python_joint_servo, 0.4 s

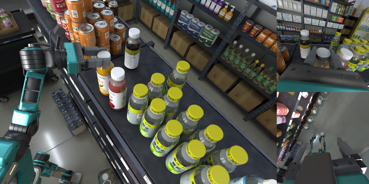R joints 133 36 -116 79 -57 98 -142, 483 -225 1235, 0 0 -100, 0 -100 0, 94. L joints -5 127 63 93 71 -88 -131, 403 407 1584, 86 48 -17, 49 -87 1, 43. Torso joints 256. Camera 538 9 1980, 0 57 -82, 98 15 11
right.servo_j([2.323, 0.627, -2.032, 1.386, -0.996, 1.707, -2.484])
right.gripper.move(0.094)
left.servo_j([-0.080, 2.209, 1.104, 1.622, 1.237, -1.528, -2.295])
left.gripper.move(0.043)
torso.move(0.256)

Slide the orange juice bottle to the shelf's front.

right.servo_j([2.323, 0.627, -2.032, 1.387, -0.997, 1.706, -2.484])
left.servo_j([-0.079, 2.206, 1.102, 1.628, 1.235, -1.528, -2.292])
left.gripper.move(0.033)
